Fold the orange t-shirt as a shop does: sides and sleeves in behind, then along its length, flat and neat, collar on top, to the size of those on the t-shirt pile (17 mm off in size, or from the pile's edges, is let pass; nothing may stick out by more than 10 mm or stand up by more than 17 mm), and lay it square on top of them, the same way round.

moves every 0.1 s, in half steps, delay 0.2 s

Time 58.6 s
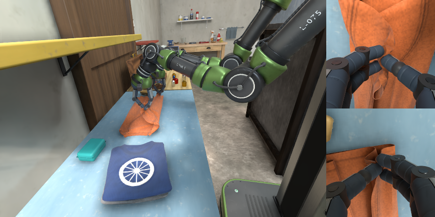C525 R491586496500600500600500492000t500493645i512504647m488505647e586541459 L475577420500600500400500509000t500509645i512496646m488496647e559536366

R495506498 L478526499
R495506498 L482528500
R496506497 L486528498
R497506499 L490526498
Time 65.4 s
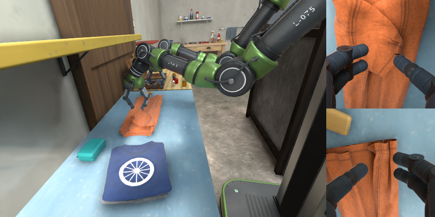C525 R488575497500600500600500492032t500475646i512524647m488524647e583539461 L469575421500600501400500507032t500526645i512476646m488476646e555533368

L529514500517480494500
L528514503521476492500
L526510503524472491500
L520506506530466488500
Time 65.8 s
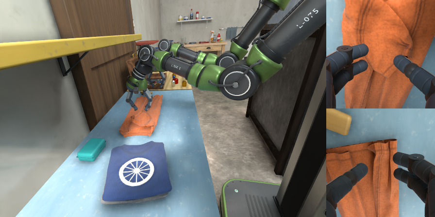C525 R488575497500600500600500492032t500475646i512524647m488524647e583539461 L473578421503600509400503498032t500526645i512476646m488476646e558536365

L515502508532462487500
L511498510535458486500
L510494511537454485500
R501500497 L507490510539450484500
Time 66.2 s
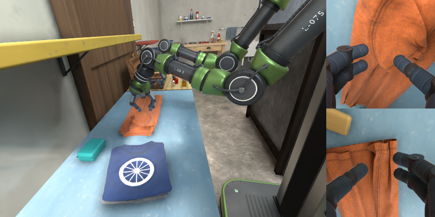C525 R488575497500600500600500492032t500475646i512524647m488524647e583539461 L476579423506596527403512478032t500526645i512476646m488476646e560538362

R500500496 L504488509541448483500
R498500492502498499500 L501484506540446481500
R498500490502496499500 L496484502542444480500
R496500486499494498500 L494482496539444480500
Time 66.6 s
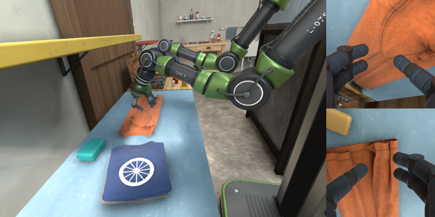C525 R488575496500600500600500492032t500475646i512524647m488524647e582539461 L477577426503586551415529455032t500526645i512476646m488476646e562540359

R494500483499492498500 L492482493539444480500
R492500479499490498500 L488480488536444479500
R493502477502488499500 L486480484536444479500
R493502475499488498500 L484478481535444479500
